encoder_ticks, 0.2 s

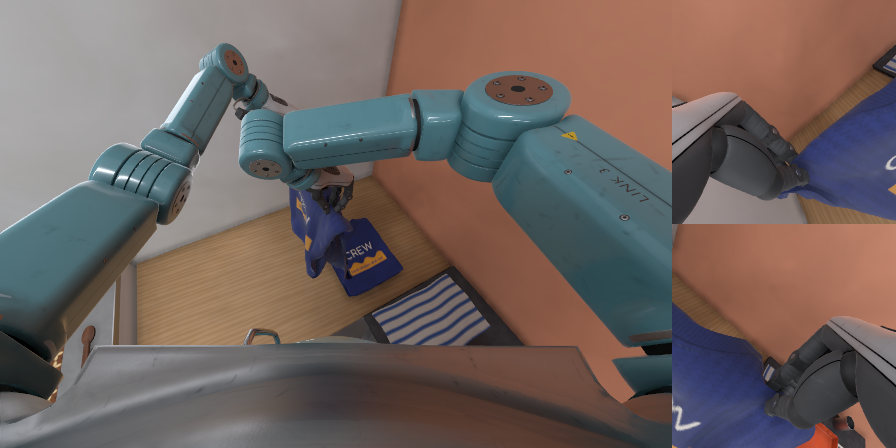R joints 90 -5 -98 87 74 -115 152, 400 8 1413, 0 0 -100, 46 -89 0, 1, tips 11 31 124, 21 46 124, 4 49 127. L joints 69 8 -31 41 60 -79 -48, 616 121 1413, 0 1 -100, -46 89 1, 0, tips 19 -33 125, 21 -49 125, 4 -47 126. Torso joints 747. Base. Head 0 55. Camera 82 0 1793, 57 0 -82, 0 -100 0
3077,1987,934,3032,2891,739,3773,1,11,31,124,21,46,124,4,49,127,2833,2142,1696,2520,2727,1146,1504,0,19,-33,125,21,-49,125,4,-47,126,747,0,0,2048,2049,2673

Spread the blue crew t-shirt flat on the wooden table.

3081,2016,929,3080,2880,749,3757,0,20,71,106,18,24,112,5,34,117,2794,2166,1695,2611,2710,1140,1576,0,21,-73,105,18,-24,111,6,-34,117,747,0,0,2048,2049,2673
